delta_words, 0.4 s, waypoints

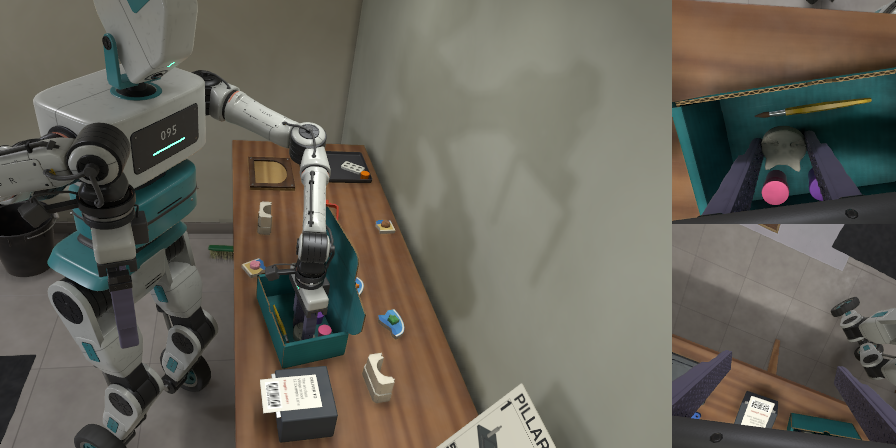R -245 598 557, 0 100 0, -40 0 91, 128. L 42 935 840, 0 100 1, -36 -1 93, 52. Base. Camera 955, 8 59 81, 99 -13 0

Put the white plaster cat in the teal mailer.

R right 0 L right 0 tipaway 0 open 15 B500500500
